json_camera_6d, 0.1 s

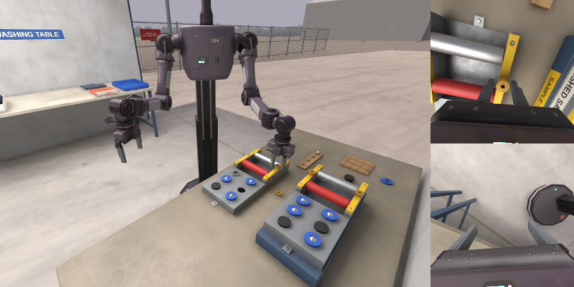R -367 40 875, 1 88 48, 23 -47 85, 110. L 292 104 930, 0 88 47, 78 30 -55, 36. Base. Camera 619, 0 -88 -48
{"right": {"position": [-0.367, 0.040, 0.875], "rotation": [-0.972, -0.106, 0.208, 0.233, -0.468, 0.852], "gripper": 0.110}, "left": {"position": [0.292, 0.104, 0.930], "rotation": [0.628, -0.366, 0.687, 0.778, 0.300, -0.552], "gripper": 0.036}, "base": [0.000, 0.000, 0.000]}

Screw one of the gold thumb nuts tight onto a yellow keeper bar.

{"right": {"position": [-0.367, 0.041, 0.875], "rotation": [-0.972, -0.106, 0.208, 0.233, -0.468, 0.852], "gripper": 0.110}, "left": {"position": [0.293, 0.104, 0.930], "rotation": [0.384, -0.439, 0.812, 0.923, 0.180, -0.339], "gripper": 0.015}, "base": [0.000, 0.000, 0.000]}
